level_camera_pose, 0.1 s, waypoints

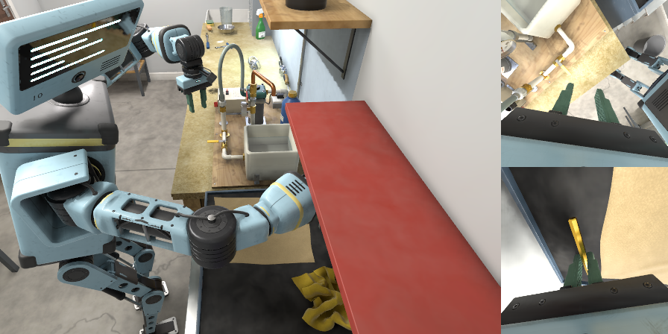R 214 708 570, 16 94 29, -96 22 -18, 11. L -189 536 923, 0 100 0, -76 0 -65, 41. Base. Camera 746, 0 67 74, 100 0 0
R554677392516594529404522482011 L453634481500600500424500435041 B500500500

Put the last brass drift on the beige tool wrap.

R542676391519594529404524483000 B501500500
